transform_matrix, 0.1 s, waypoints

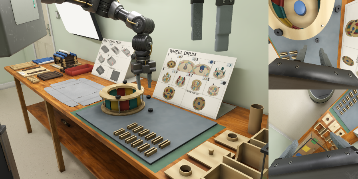R 540 -285 471, 0 0 -100, 0 100 0, 110. L 495 362 150, 0 0 -100, 98 19 0, 42. Base. Camera 358 -732 552, 7 93 -35, 99 -10 -6
right matrix: -1.000 0.001 0.000 0.540 0.001 1.000 0.000 -0.285 0.000 0.000 -1.000 0.471; gripper: 0.110
left matrix: -0.193 0.981 -0.002 0.495 0.981 0.193 -0.003 0.362 -0.002 -0.002 -1.000 0.150; gripper: 0.042
base: 0.000 0.000 0.000

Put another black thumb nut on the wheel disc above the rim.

left matrix: -0.438 0.899 -0.002 0.506 0.899 0.438 -0.004 0.360 -0.002 -0.003 -1.000 0.150
base: 0.001 0.000 0.000
